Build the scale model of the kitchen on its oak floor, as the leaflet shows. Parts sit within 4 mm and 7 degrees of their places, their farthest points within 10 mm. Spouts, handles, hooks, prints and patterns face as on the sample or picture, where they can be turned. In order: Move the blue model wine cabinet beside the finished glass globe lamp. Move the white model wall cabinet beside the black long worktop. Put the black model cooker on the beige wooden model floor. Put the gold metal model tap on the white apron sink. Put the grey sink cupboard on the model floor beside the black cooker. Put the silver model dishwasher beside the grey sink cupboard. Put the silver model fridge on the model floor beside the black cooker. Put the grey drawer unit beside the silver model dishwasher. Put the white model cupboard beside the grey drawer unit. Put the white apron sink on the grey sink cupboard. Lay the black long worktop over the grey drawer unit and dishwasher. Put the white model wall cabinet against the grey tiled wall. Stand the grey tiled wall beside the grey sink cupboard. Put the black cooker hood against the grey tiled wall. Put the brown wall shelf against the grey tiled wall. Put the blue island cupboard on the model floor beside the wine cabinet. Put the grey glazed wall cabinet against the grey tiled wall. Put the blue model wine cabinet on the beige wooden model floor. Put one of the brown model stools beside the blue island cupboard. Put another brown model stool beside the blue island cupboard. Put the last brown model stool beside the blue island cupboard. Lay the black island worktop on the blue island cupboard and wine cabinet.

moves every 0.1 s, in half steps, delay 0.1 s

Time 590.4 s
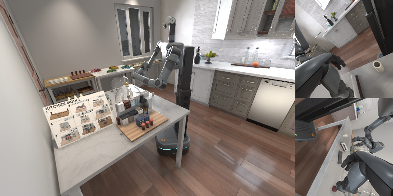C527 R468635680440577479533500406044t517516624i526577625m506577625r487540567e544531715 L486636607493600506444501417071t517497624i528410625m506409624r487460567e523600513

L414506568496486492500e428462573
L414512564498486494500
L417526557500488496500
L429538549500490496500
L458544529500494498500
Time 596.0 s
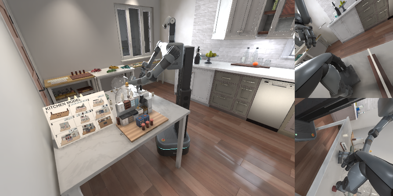C527 R468635680440577479533500406044t517516624i526577625m506577625r487540567e544531715 L466662624501600501455501410053t516491624i526423625m506422624r487459557e506590541

L508458498
L508466498
L506478498
L504488498
hold
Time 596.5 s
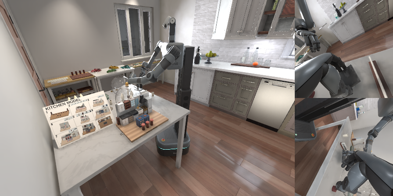C527 R468635680440577479533500406044t517516624i526577625m506577625r487540567e544531715 L467654623501600501455501410052t516492624i526423625m506422624r486458556e505590536

hold
hold
L500476498
L502452494
L509438477500502502500
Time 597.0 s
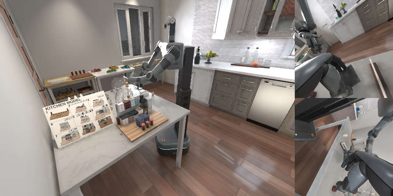C527 R468635680440577479534500406044t517516624i526577625m506577625r487540567e544531715 L468649623501600501455501410053t516492624i526423625m506422624r486458556e505590535

L517434459
L528438438500504502500
L535444422500504504500
L539450413500504504500e533504414
L541454411502506502500
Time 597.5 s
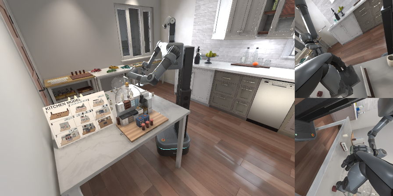C527 R468635680440577478534500406044t517516624i526577625m506577625r487540567e544531715 L474633608497600502453500412052t516492624i526423625m506422624r486458556e507590517

L543460411502506502500
L543464411500506502500
L542466409500504502500
L542470407502502502500
L546478407502500502500
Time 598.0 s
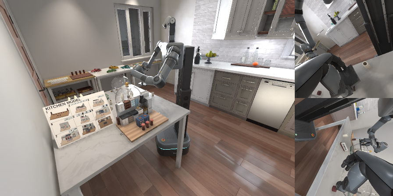C527 R468635680440577478534500406044t517516624i526577625m506577625r487540567e544531715 L486622584494600504449500414052t516492624i526423625m506422624r486458556e519588494

L550488407500496502500
L552500407500492502500
L554512410500486502500e610462433
L555530418500480502500
L555546426500474500500
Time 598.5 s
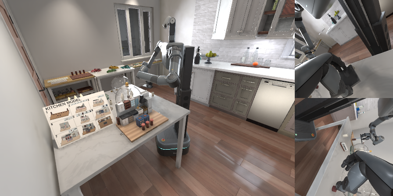C527 R468635680440577478534500406044t517516624i526577625m506577625r487540567e544531715 L500622559491599505457501410052t516492624i526423625m506422624r486458556e544579473

L554560432498470500500
L552566439498468500500
L550564437500470498500
L548558429500474498500
L545548419498478498500
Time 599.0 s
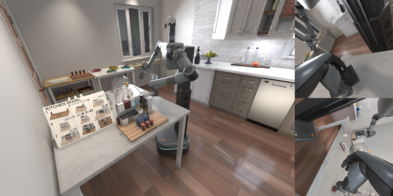C527 R468635680440577478534500406044t517516624i526577625m506577625r487540567e544531715 L514638540491600502484501401052t516492624i526423625m506422624r486458556e574564465

L543540411498484496500
L540530405500490496500e555458509
L536520404500494496500e549466511
L532512402500496494500e537472510
L526506400498498494500
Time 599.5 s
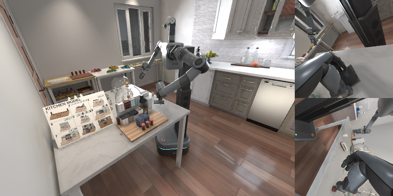C527 R468635680440577478534500406044t517516624i526577625m506577625r487540567e544531715 L525647515494600501496501400052t516492624i526423625m506422624r486458556e590552467

L516500397498496494500
L506494397500490494500
L488486401500482496500
L472480408500474496500
L457476425500468496500
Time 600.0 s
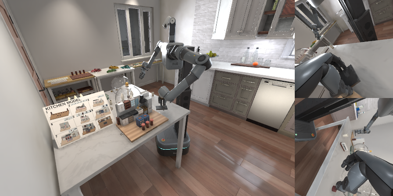C527 R468635680440577479534500406044t517516624i526577625m506577625r487540567e544531715 L527645487498600501507501400052t516492624i526423625m506422624r486458556e595547468

L444472443498464498500
L439470460498464500500
L436470468498464502500
L434470470498464500500
L432472468500464500500
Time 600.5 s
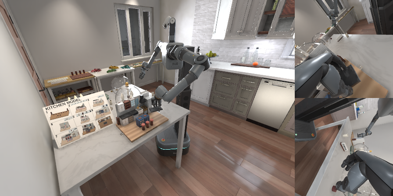C527 R468635680440577479534500406044t517516624i526577625m506577625r487540567e544531715 L512638473500600500540500408052t516492624i526423625m506422624r486458556e591548467

L425478461500464502500
L419484455500468502500
L425496453498478502500e453524489
L437510456498488502500
L454516465
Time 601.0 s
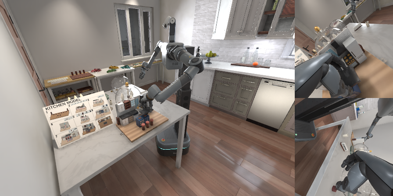C527 R468635680440577479533500406044t517516624i526577625m506577625r487540567e544531715 L491634461499600500563500423052t516492624i526423625m506422624r486458556e581551463

L468512476
L481508485
L489504491500500500500
L496502496
L498500498
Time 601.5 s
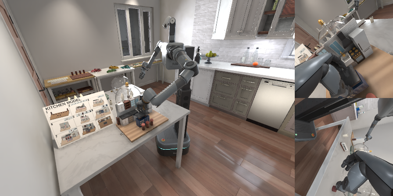C527 R468635680440577479533500406044t517516624i526577625m506577625r487540567e544531715 L484637456499600500564500423052t516492624i526423625m506422624r486458556e572556462

hold
L500500500
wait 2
L502502498500498502500
L504506496502496504500
L504508496
L500510498
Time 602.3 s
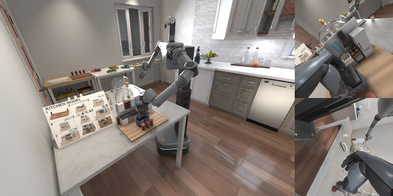C527 R468635680440577479534500406044t517516624i526577625m506577625r487540567e544531715 L485638456498600500565502424052t516492624i526423625m506422624r486458556e573557463

L498516500
L500522500
L500520500
L500514500
L502508500
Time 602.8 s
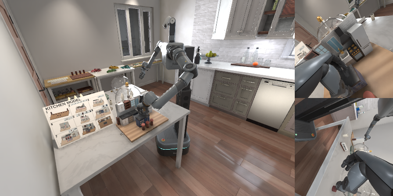C527 R468635680440577479534500406044t517516624i526577625m506577625r487540567e544531715 L484642455498600501565502424052t516492624i526423625m506422624r486458556e572560463

L502504500
hold
L500504500
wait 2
Lt502483499i500508499m500507499
Lt500494500i500503500m500502500
Lt500501500i500499500m500499500
Lt500501500i500499500m500499500
Lt500502500i500498500m500498500
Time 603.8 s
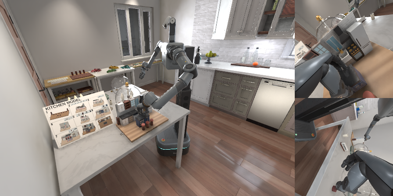C527 R468635680440577479534500406044t517516624i526577625m506577625r487540567e544531715 L484643455497600500565502424055t516493624i526422625m506421625r486458556e572561464

Lt500502500i500498500m500498500
Lt500505500i501493500m500493500r500501502
Lt501509500i501487500m500488500r500501505
Lt501505500r500502506
Lt501501500r500501506
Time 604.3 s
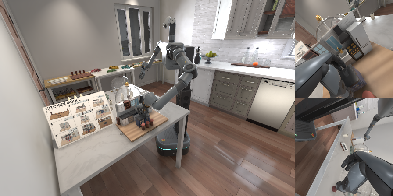C527 R468635679440577479534500406044t517516624i526577625m506577625r487540567e544531715 L485644455498600501565502424069t516499624i527413625m506413625r487459559e572561464

Lt500498500r500500505
L500498500m500499500
L500496500r500500502
hold
hold
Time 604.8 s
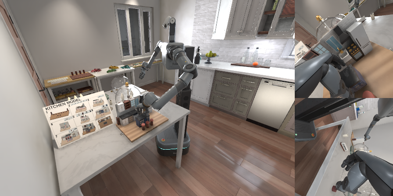C527 R468635680440577479534500406044t517516624i526577625m506577625r487540567e544531715 L484643455497600501565502424076t517500624i528407625m506407625r487459566e572561464

hold
L500478500t500505500i501494500m500494500
L500454500t500511499i501489500m500488500
L500430498500498500500t500512498i501489499m500487500
L499416492500496500500i501493499
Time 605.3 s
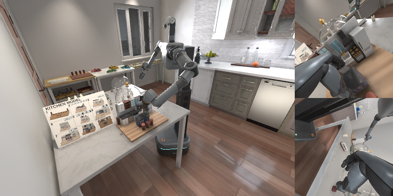C527 R468635679440577479534500406044t517516624i526577625m506577625r487540567e544531715 L485636455497600501565502424093t517508623i529398625m506399625r487460566e573557463

L495408480500492500500
L492406466500486498500
L489410453500480498500
L488416441502476498500
L488422433502472498500
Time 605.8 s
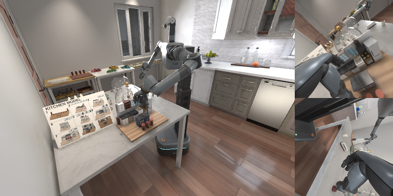C527 R468635680440577479534500406044t517516624i526577625m506577625r487540567e544531715 L483611446498600500575501434096t517513622i529396624m506393625r487460566e576543461

L485428427500468498500
L485436425500468498500
L485446427500470500500
L488464441498476500500
L493482458498482498500
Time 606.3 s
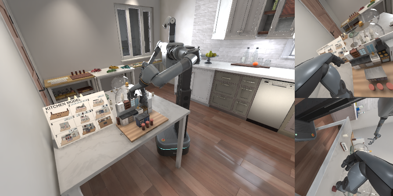C527 R468635680440577479534500406044t517516624i526577625m506577625r487540567e544531715 L479594426499600500591501458096t516513622i529396624m506393625r487460566e572535460

L497496476500488498500
L497504488
hold
L500504498
hold
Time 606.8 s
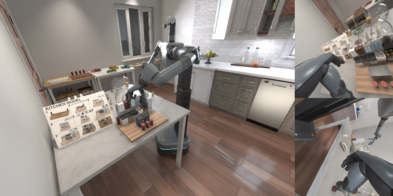C527 R468635680440577479533500406044t517516624i526577625m506577625r487540567e544531715 L478593421500600500593500464096t516513622i529396624m506393625r487460566e569534460

hold
hold
hold
hold
hold
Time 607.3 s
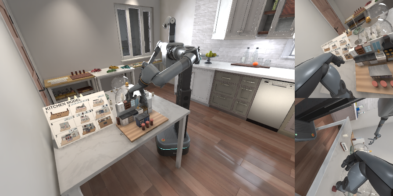C527 R468635680440577479534500406044t517516624i526577625m506577625r487540567e544531715 L478593421500600500593500464096t516513622i529396624m506393625r487460566e569534460

hold
hold
hold
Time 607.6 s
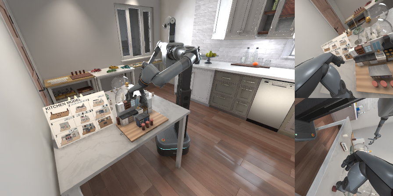C527 R468635680440577479534500406044t517516624i526577625m506577625r487540567e544531715 L478593421500600500593500464096t516513622i529396624m506393625r487460566e569534460

hold
hold
hold
hold
hold
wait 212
done
